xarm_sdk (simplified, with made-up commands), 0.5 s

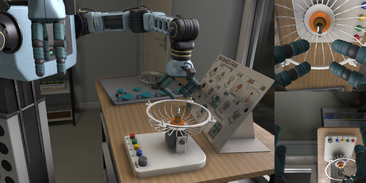R 342 -292 370, 0 0 -100, -57 82 0, 112, tips 19 -66 131, 19 66 131, -19 66 131, -19 -66 131. L 549 36 195, -3 1 -100, -84 -54 2, 27, tips 19 22 110, 19 -21 109, -19 -21 109, -19 21 109. Base. Camera 673 -687 483, -32 88 -34, 94 34 1
right.set_servo_cartesian([342.4, -291.9, 370.4, 179.8, 0.0, -145.2])
right.set_gripper_position(850)
right.move_thumb(18.6, -65.9, 131.1)
right.move_index(18.6, 65.7, 131.2)
right.move_middle(-18.6, 65.7, 131.2)
right.move_ring(-18.6, -65.7, 131.2)
left.set_servo_cartesian([549.4, 36.0, 194.6, 179.1, 1.5, -57.6])
left.set_gripper_position(203)
left.move_thumb(18.6, 22.0, 109.5)
left.move_index(18.6, -20.9, 108.9)
left.move_middle(-18.6, -21.2, 108.8)
left.move_ring(-18.6, 20.8, 109.2)
base.move(0.0, 0.0, 0.0)

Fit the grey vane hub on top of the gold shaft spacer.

right.set_servo_cartesian([342.5, -291.8, 370.3, 179.8, -0.1, -145.2])
left.set_servo_cartesian([549.3, 36.1, 194.5, 179.0, 1.5, -57.6])
left.set_gripper_position(850)
left.move_thumb(18.6, 93.9, 113.3)
left.move_index(18.6, -93.5, 112.8)
left.move_middle(-18.6, -93.8, 112.8)
left.move_ring(-18.6, 94.4, 113.1)
